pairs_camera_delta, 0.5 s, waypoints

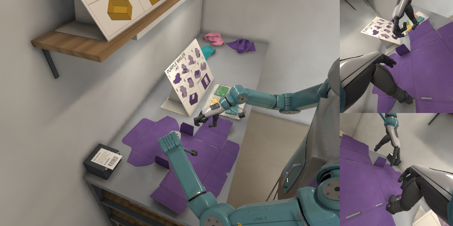R 159 67 1061, -26 77 59, -95 -9 -30, 29, tips 16 17 107, 16 77 107, 6 44 75. L 24 159 970, 1 68 74, -5 74 -67, 96, tips 15 12 123, 21 -105 124, 4 -106 125. Base. Camera 1667, -2 -73 -68

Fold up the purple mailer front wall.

R: position x=+80 y=+67 z=-54 rotation rx=-2.8 ry=+0.2 rz=+3.6 grip=+1 thumb thumb_x=+1 thumb_y=-1 thumb_z=+0 index index_x=+0 index_y=+0 index_z=+0 middle middle_x=+0 middle_y=+0 middle_z=+0 | L: position x=+60 y=+3 z=+76 rotation rx=-3.8 ry=+16.9 rz=+15.9 thumb thumb_x=+1 thumb_y=+0 thumb_z=+0 index index_x=+0 index_y=+0 index_z=+0 middle middle_x=+0 middle_y=+0 middle_z=+0 | base forward=+0 left=+0 turn_left=+0.0
